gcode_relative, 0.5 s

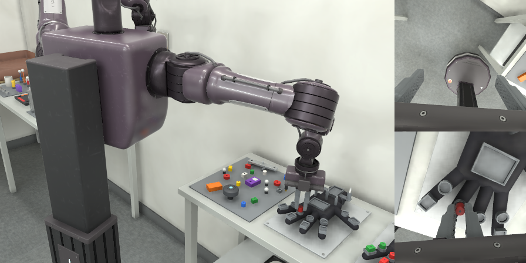R 315 -485 73, 1 0 -100, 21 -98 1, 14. L 454 198 360, 0 0 -100, 15 -99 0, 110. Base. Camera -679 -684 747, 79 45 -41, 50 -87 1

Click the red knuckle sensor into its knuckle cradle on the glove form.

T1 G91 G1 X-0.2 Y1.2 Z-8.4 A0.1 B0.1 C0.0 S0.1
T2 G91 G1 X-0.5 Y1.7 Z-0.1
M100 (base) -0.1 -0.1 -0.1
